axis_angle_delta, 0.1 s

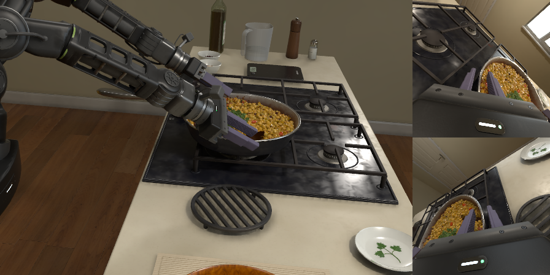R 727 195 110, 79 31 -53, 10 -92 -37, 33. L 648 499 109, 84 12 -53, 36 -86 37, 33. Camera 676 -875 624, -5 90 -44, 100 8 6

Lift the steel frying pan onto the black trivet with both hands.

right position: -0.1 0.4 -0.9; rotation: 0.48 -0.79 0.39 0.2
left position: 0.1 -0.3 -0.8; rotation: 0.14 -0.92 0.36 0.1
